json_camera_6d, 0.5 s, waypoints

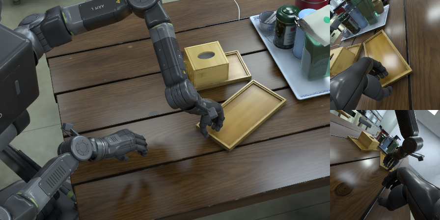R -98 123 1596, 33 48 81, 76 -65 8, 30, tips 15 24 124, 21 69 125, 4 69 125, -12 70 122, -27 72 109. L 143 64 1698, 7 78 62, -71 48 -51, 30, tips 15 -24 124, 21 -70 125, 4 -69 125, -12 -70 122, -27 -72 109. Camera 2077, -5 -68 -73
{"right": {"position": [-0.098, 0.123, 1.596], "rotation": [-0.567, -0.587, 0.578, 0.756, -0.650, 0.082], "gripper": 0.030, "thumb": [0.015, 0.024, 0.124], "index": [0.021, 0.069, 0.125], "middle": [0.004, 0.069, 0.125], "ring": [-0.012, 0.070, 0.122], "little": [-0.027, 0.072, 0.109]}, "left": {"position": [0.143, 0.064, 1.698], "rotation": [0.696, 0.409, -0.590, -0.714, 0.477, -0.512], "gripper": 0.030, "thumb": [0.015, -0.024, 0.124], "index": [0.021, -0.070, 0.125], "middle": [0.004, -0.069, 0.125], "ring": [-0.012, -0.070, 0.122], "little": [-0.027, -0.072, 0.109]}}

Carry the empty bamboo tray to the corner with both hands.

{"right": {"position": [-0.098, 0.122, 1.596], "rotation": [-0.568, -0.587, 0.578, 0.756, -0.650, 0.082], "gripper": 0.030, "thumb": [0.015, 0.024, 0.124], "index": [0.021, 0.069, 0.125], "middle": [0.004, 0.069, 0.125], "ring": [-0.012, 0.070, 0.122], "little": [-0.027, 0.072, 0.109]}, "left": {"position": [0.143, 0.071, 1.706], "rotation": [0.696, 0.409, -0.590, -0.714, 0.478, -0.512], "gripper": 0.030, "thumb": [0.015, -0.025, 0.124], "index": [0.021, -0.070, 0.125], "middle": [0.004, -0.069, 0.125], "ring": [-0.012, -0.070, 0.122], "little": [-0.027, -0.072, 0.109]}}
